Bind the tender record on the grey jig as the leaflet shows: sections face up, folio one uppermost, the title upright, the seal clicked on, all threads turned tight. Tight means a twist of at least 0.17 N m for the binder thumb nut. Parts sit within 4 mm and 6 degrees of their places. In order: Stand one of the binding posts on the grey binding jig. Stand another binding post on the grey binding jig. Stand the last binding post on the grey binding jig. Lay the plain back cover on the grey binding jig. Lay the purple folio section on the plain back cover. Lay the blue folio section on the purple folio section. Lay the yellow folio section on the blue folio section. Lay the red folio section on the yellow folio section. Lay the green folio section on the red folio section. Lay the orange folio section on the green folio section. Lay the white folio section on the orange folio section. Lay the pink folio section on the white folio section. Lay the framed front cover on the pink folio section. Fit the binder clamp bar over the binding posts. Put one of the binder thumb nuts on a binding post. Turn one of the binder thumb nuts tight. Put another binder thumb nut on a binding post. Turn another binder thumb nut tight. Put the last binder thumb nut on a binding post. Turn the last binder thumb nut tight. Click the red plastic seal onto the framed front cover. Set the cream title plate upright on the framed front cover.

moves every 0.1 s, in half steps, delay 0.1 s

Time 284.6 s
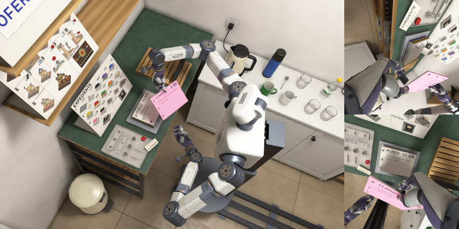C562 R521858466555550434466587536000t514539624i524552625m506553625r489543556l478542551e577826524 L543880425472464589524408470039t515480625i524426626m507427625r490460566l478461559e536863302

R510534440487508484500
R508526468492504490500
R503516489495502496500
hold
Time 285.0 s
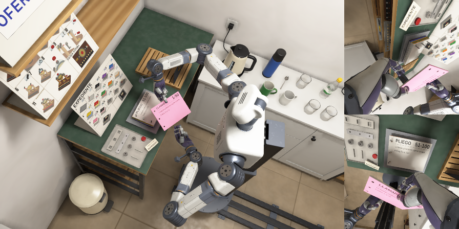C562 R522863458557541429474591532000t514539624i524552625m506553625r489543556l478542551e575830522 L543880425472464589524408470039t515480625i524426626m507427625r490460566l478461559e536863302

hold
hold
hold
R502500499
hold
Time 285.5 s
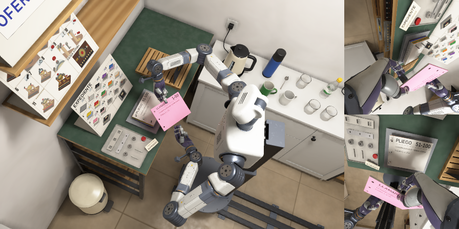C562 R522863458556541428474591532000t514539624i524552625m506553625r489543556l478542551e575830522 L543880425472464589524408470039t515480625i524426626m507427625r490460566l478461559e536863302

hold
hold
L499500507499500503500t500496500i500506500m500505500
L497498515498498505500
L495494523497496506500t500496500i500506500m500505500
